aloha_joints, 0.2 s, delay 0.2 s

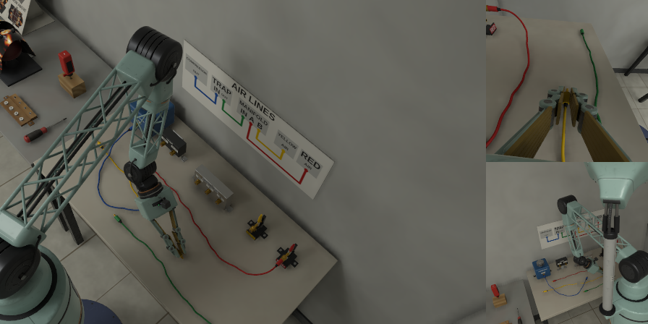R joints -13 69 129 95 -43 24, 497 -130 860, -12 -73 -67, -99 16 0, 13. Torso joints 332. Base. Camera 46 -584 2455, 48 29 -83, 68 -72 14
[-0.227, 1.208, 2.247, 1.662, -0.759, 0.426, 0.07, 0.332, 0.000, 0.000, 0.000]

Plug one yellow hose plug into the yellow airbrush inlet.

[-0.146, 1.135, 2.414, 1.293, -0.878, 0.538, 0.00, 0.332, 0.000, 0.000, 0.000]
